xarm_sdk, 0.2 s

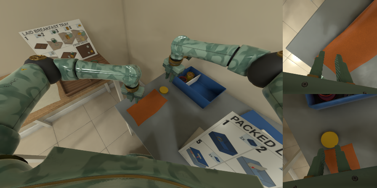R 585 -114 124, 2 0 -100, -74 -67 -1, 24. L 430 87 71, -1 0 -100, -20 -98 0, 25. Base. Head 7 54. Camera 143 8 551, 58 7 -81, 12 -99 0
right.set_servo_cartesian([584.9, -114.0, 124.1, -179.2, -0.9, -47.6])
right.set_gripper_position(185)
left.set_servo_cartesian([430.2, 87.0, 70.8, 179.9, 0.3, -11.4])
left.set_gripper_position(190)
base.move(0.0, 0.0, 0.0)
head.move(6.9, 54.5)

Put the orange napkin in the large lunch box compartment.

right.set_servo_cartesian([584.6, -162.5, 120.4, -179.6, -0.6, -50.7])
left.set_servo_cartesian([432.4, 72.8, 71.2, 179.9, 0.4, -2.2])
left.set_gripper_position(226)
base.move(0.0, 0.1, 0.0)
